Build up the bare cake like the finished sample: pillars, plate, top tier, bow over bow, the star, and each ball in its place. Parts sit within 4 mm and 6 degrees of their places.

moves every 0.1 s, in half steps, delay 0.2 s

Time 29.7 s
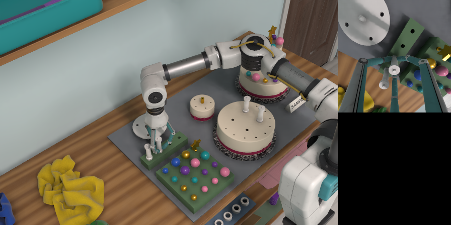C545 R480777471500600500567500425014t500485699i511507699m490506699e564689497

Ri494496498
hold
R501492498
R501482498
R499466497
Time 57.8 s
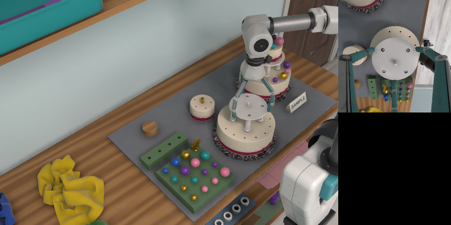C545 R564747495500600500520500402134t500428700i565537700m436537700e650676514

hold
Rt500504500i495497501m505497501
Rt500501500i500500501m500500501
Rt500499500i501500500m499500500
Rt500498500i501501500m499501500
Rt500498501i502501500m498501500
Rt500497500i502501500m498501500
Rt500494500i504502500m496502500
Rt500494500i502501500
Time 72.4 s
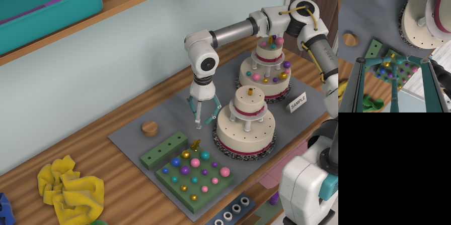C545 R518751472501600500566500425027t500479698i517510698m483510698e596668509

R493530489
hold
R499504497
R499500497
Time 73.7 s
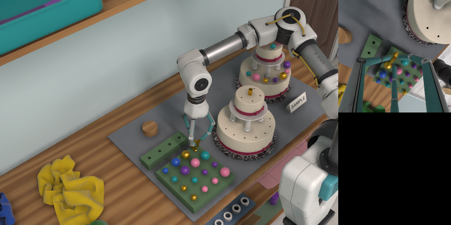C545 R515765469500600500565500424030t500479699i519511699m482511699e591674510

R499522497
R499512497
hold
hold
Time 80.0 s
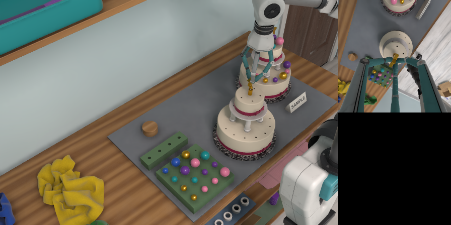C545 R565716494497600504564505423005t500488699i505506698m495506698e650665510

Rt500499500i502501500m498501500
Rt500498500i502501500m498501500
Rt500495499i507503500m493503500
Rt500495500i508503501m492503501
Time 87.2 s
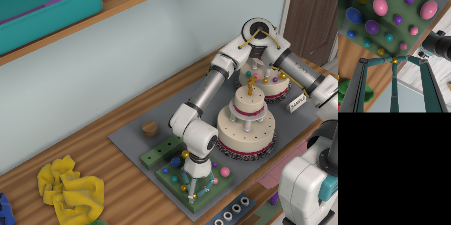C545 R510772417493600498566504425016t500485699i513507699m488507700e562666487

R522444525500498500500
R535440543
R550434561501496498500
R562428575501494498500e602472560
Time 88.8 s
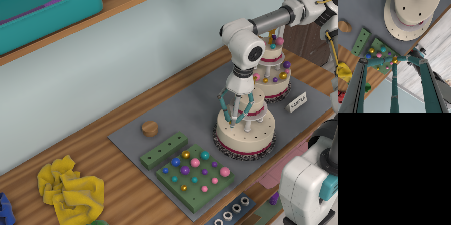C545 R548726462493600498575504434016t500485699i513507699m488507700e630660511

R609454579501490498500e636542492
R612464578501490498500e633554490
R610484581501490498500e626564486
R600504585501490498500e615570484
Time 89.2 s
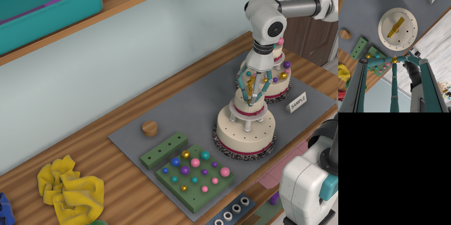C545 R564718476493600497579504438016t500485699i513507699m488507700e652666510

R584534589501490498500e599576483
R564558591501492498500e586572482
R542586584501494498500
R526604577501496498500
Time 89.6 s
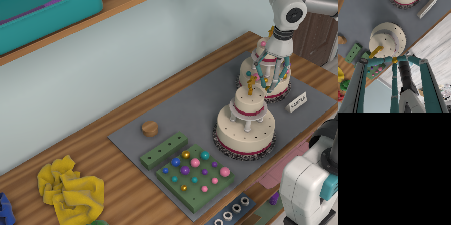C545 R580719490493600497582504443016t500485699i513507699m488507700e668677508

R512614561
R505614545
R500602526
R499584513
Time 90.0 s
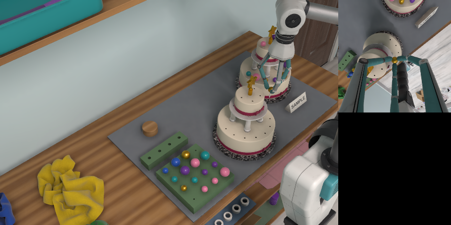C545 R585736502494600496583503445016t500485699i513507699m488507700e675686507

R499560506
R499540502
R499522497
hold
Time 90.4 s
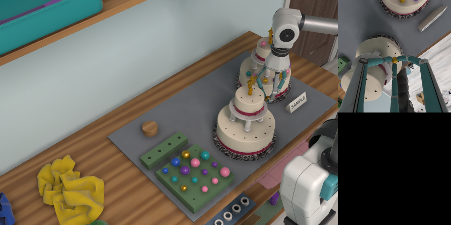C545 R585749505494600497583503445016t500485699i513507699m488507700e676690507

Rm506497497
R499498497
hold
hold
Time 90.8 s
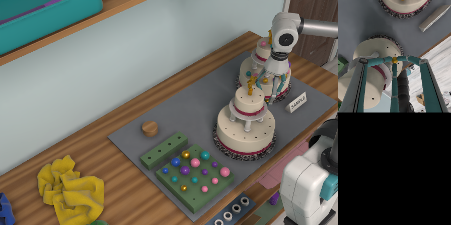C545 R585752505494600497583503445016t500485699i514507699m489506699e676691507

R500506496
R499514494
R500520493
R499518494
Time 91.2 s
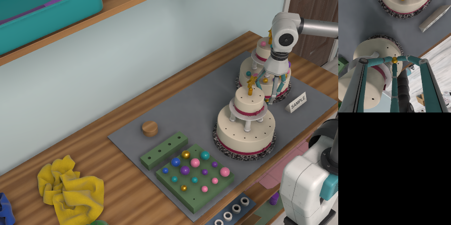C545 R585752505494600497583503445016t500485699i514507699m489507699e676691507

R499516497
R499512497
R499508497
hold
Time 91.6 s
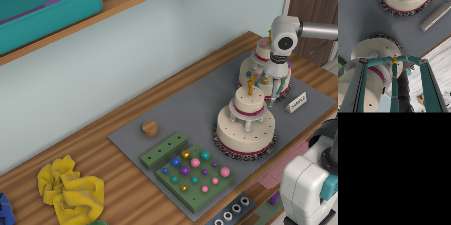C545 R585755505494600497583503445016t500485699i514507699m489507699e677692507

hold
Ri495497498m505498499
hold
hold
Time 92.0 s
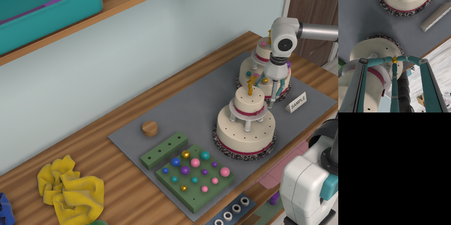C545 R585756505494600497583503445016t500485699i514507699m489507699e677692507

R499512497
R499524497
R500532496
R499528497t500502500i496497499m504498499e506502494
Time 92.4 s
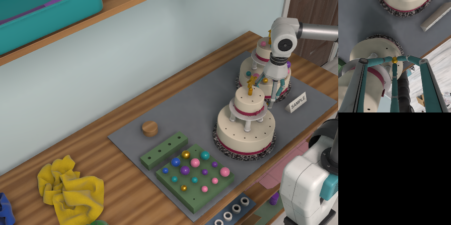C545 R585757505494600497583503445016t500485699i513507699m489507700e677693507

R499518497t500501500i499499500m501499500e508500495
R499508497t500499500i501500500m499500500
Ri501501500m499501500
Rt500498500i502501500m498501500
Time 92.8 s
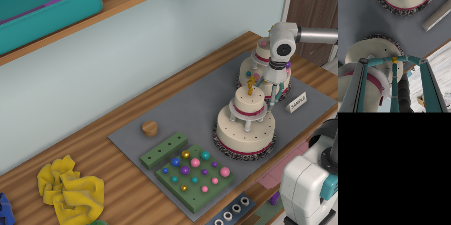C545 R585762505494600497583503445017t500485699i514507700m488507700e677693506

Rt500497500i502501500m498502500
Ri502501500
Rt500499500i501501500m497502500
hold
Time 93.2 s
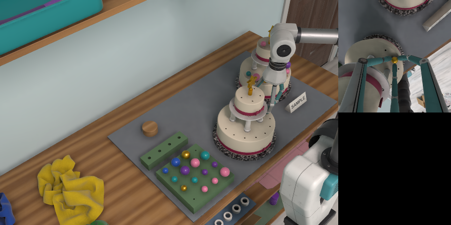C545 R585762505494600497583503445023t500482699i516509700m486509700e677693506

hold
R499484497t500499500
R499470497
R504456498
R512446500
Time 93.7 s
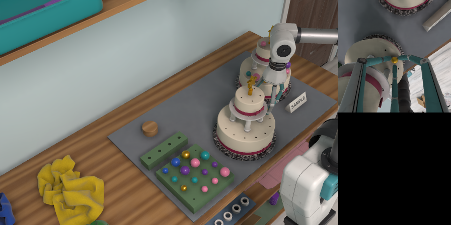C545 R585761505494600497583503445026t500481699i517509700m483510700e677693506

R522430502500504500500
R531416500500510500500
R530396493500516500500
R524382480500524500500
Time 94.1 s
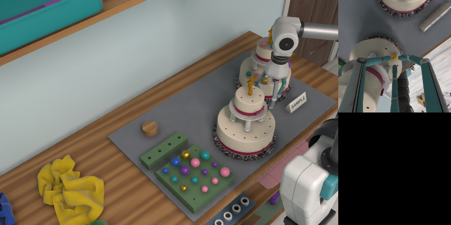C545 R587753505494600497583503444026t500480699i517509700m483510700e679692505

R504374463501528498500
R482376445501532498500e468448511
R458386427501532498500i500501500e447430517
R438398413500534500500
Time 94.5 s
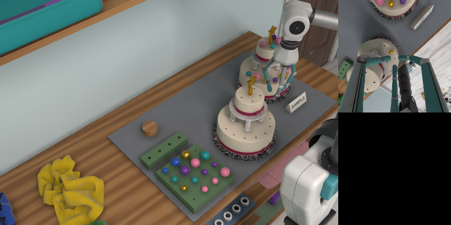C545 R590735503493600498575504434026t500480699i517509700m483510700e678687505

R423416404500532500500
R413432397498532499500
R402450396498532499500e394416512
R396468394498532499500t500499500i501500500m499500499e386416505
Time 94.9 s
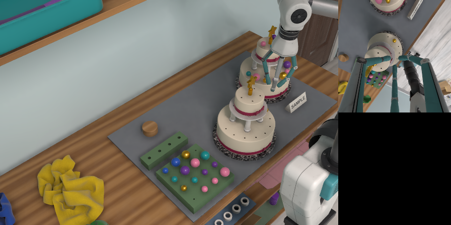C545 R580719490493600500562504421026t500480699i517510700m483510700e664673509

R393492395500532500500
R392512396499532502500m499500500
R395538400499532502500
R399556405499534502500
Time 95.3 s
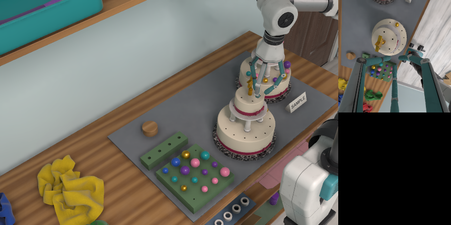C545 R564714474494600501547503412028t500479699i518510700m483510699e643659509

R405574409499532502500e379470487
R413584412501532503500e382474482
R421592411501528503500e382482479
R429598412499526502500e381492476
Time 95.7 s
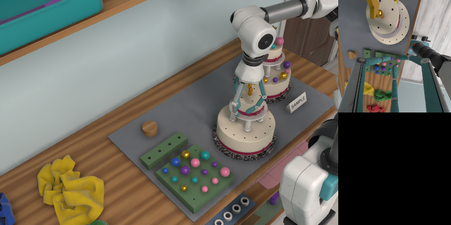C545 R547724459494600502530503405028t500479699i518510700m482510700e622652507

R437606412499522502500
R446610413499518502500
R456614419499512502500
R467614428499508502500
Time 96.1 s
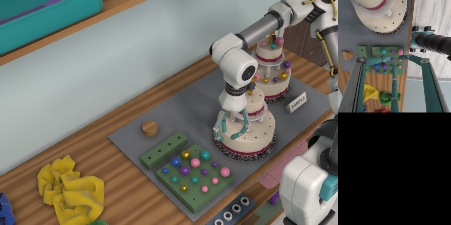C545 R536740446494600503516504401028t500479699i518510700m482510700e601651502

R478606444
R485592460
R492570474
R497550486
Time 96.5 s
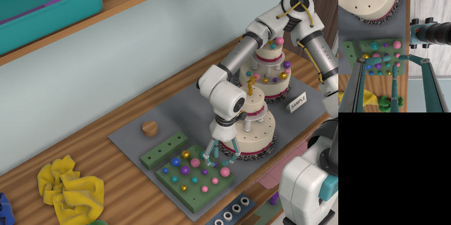C545 R530758435494600503512504401028t500479699i518510700m482510700e585656498

R500530493
hold
hold
hold
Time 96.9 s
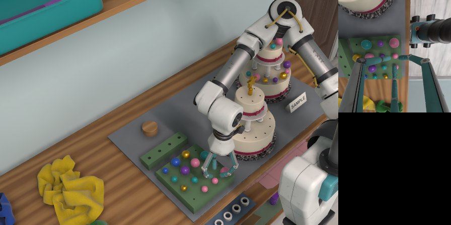C545 R529766433494600503512503401028t500479699i518510700m482510700e581658497

hold
R499510497
R499524497
R499538497
R499542497
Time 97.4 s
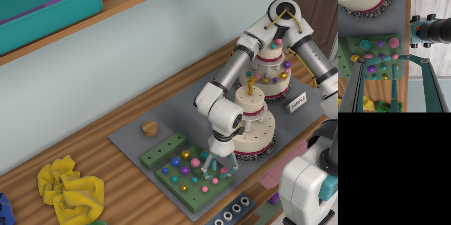C545 R529767433494600502512503401028t500479699i518510700m482510700e580659497

R499538497
R499532497
hold
R499510497
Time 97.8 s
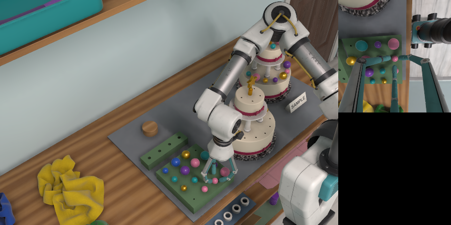C545 R529774433494600502512503401028t500479699i518510700m482510700e578663497

hold
Rt500502500i497498500m503498500
Rt500505500i495497500m505497500
Rm505497500
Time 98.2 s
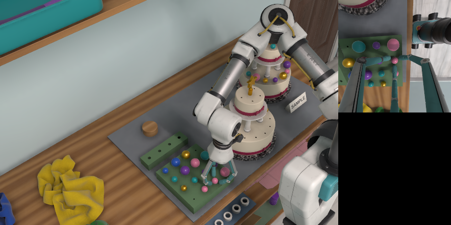C545 R529776433494600503512503401028t500479699i518510700m482510700e577663497

Rt500505500i495497500m505497500
Rt500505500i495497500m505497500
Rt500501500i497499499m503498499
Rt500504498i494497497m506496497
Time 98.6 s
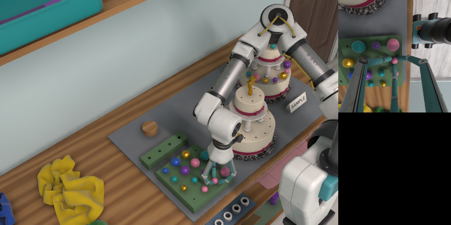C545 R529776433494600503512503401017t500484700i513507700m487507700e577663497

hold
Ri495497498m505497498
Rm505497498
hold
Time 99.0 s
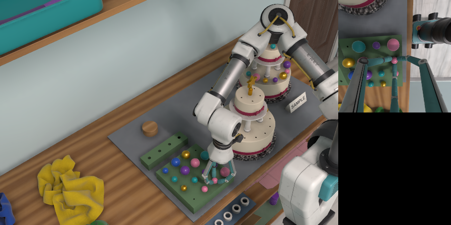C545 R529776433494600503512503401016t500485699i512507699m488507700e577663497

hold
R499486497
R499472497e513482498
R499452497
R501440498
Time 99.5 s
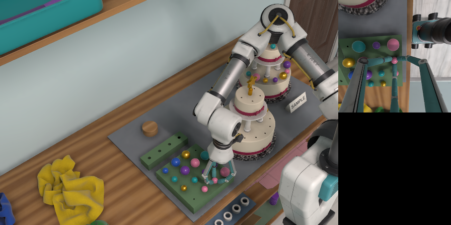C545 R529774433494600502512503401016t500485699i512507699m488507700e578662497

R510434504
R519436514
R536434529
R555434548
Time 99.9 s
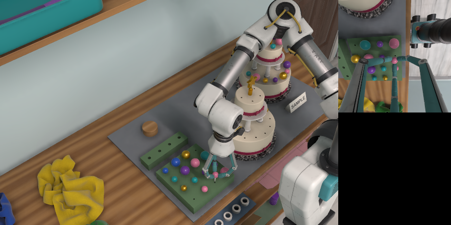C545 R530765434493600503512503401016t500485699i512507699m488507700e583657498

R572428563
R584426577
R593424585
R598426586e678508534
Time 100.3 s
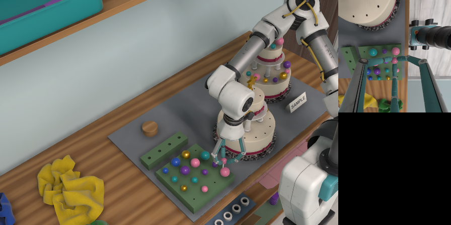C545 R540754443493600502512503401016t500485699i512507699m488507700e602654504

R602430586
R607434582
R612440581
R617450581
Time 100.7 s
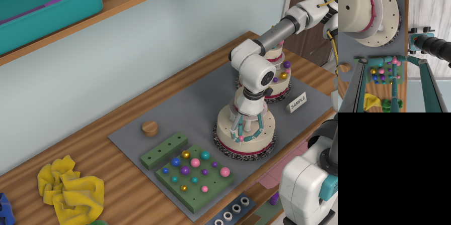C545 R556743458493600502512503401016t500485699i512507699m488507700e631657509

R614466582e674572487
R610486581e661582479
R591514581
R571538579
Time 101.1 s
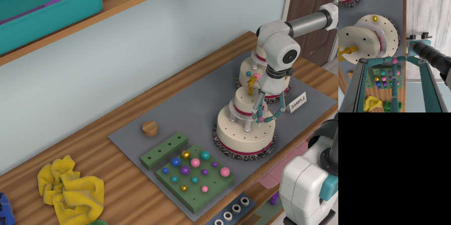C545 R575736471493600502512503401016t500485699i512507699m488507700e659667508

R546560566
R529570548502500497500
R514566527
R506552513
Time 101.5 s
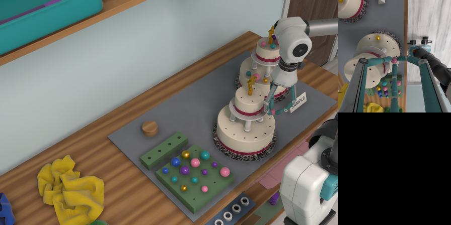C545 R585744483493600502512503401016t500485699i512507699m488507700e673680506

R501532506
hold
R499504497
hold
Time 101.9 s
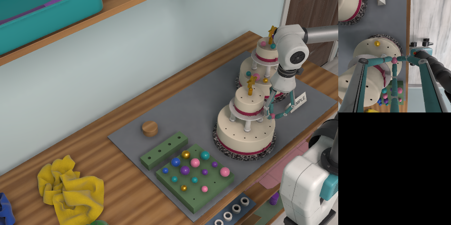C545 R586751485494600503512503401016t500485699i512507699m488507700e674683506

hold
hold
R500508496
R500516496
R500520496
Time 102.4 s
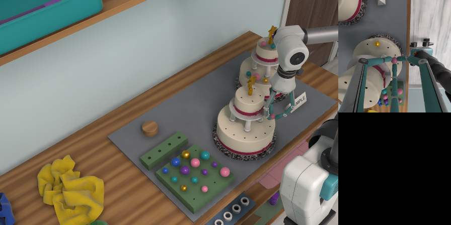C545 R585752485494600503512503401016t500485699i512507699m488507700e674683506

R499518497
R498516496
R498512496
R500508496
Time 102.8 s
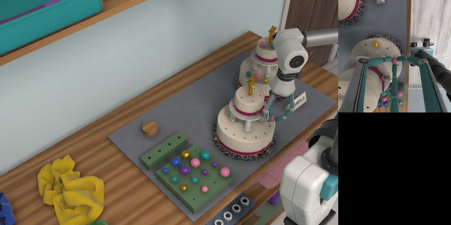C545 R586755485494600503512503401016t500485699i512507699m488507700e674685507

hold
hold
hold
hold
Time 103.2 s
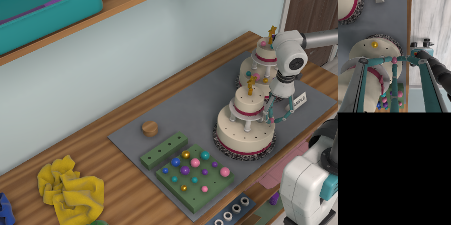C545 R586756485494600503512503401016t500485699i512507699m488507700e674685507

R499512497
R499524497e509510496
R499532497e509508496
R498528496t500502500i497497499m504497499
R499518497t500501500i499499500m501499500
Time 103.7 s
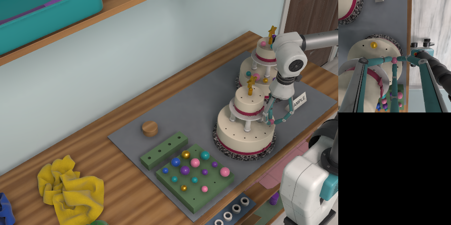C545 R586759485494600503512503401016t500485699i512507699m488507700e674685507

Rt500499500i500501500m499500500
R499502497i501501500m499501500
Rt500498500i502501500m498501500
Rt500498500i502501500m498501500
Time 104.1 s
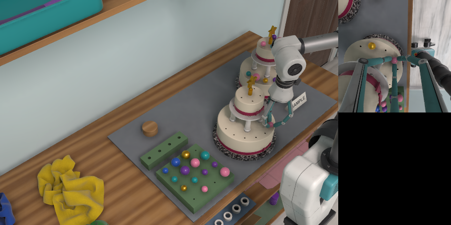C545 R586762485494600503512503401018t500483699i513507700m487507700e674686507

Rt500498500i502501500m498501500
Ri502502500m498502500
hold
hold
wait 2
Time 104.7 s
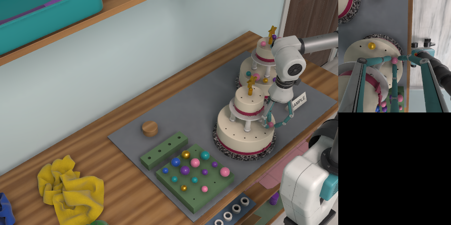C545 R586762485494600503512503401025t500481699i516510700m484510700e674686507

R499484497
R500470496
R504450493
R510436492t500499500m499500499
R514416485
R515402476t500498500i502501500
